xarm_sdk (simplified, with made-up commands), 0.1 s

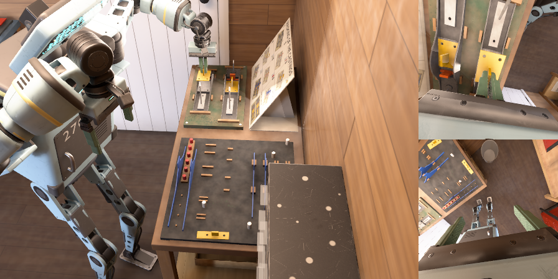R 396 -171 491, 0 0 -100, 0 -100 0, 110. L 196 592 114, 2 -6 -100, -93 -37 0, 5. Base. Camera 932 -653 1124, -36 61 -70, 88 47 -5
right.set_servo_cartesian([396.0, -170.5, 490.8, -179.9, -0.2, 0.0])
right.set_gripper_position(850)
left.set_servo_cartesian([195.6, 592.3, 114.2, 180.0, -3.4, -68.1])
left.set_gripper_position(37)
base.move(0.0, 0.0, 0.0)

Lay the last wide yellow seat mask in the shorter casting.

right.set_servo_cartesian([396.0, -170.8, 490.6, -179.9, -0.1, 0.0])
left.set_servo_cartesian([194.3, 592.9, 100.2, 180.0, -3.3, -68.2])
left.set_gripper_position(0)
base.move(-0.1, 0.1, 0.0)
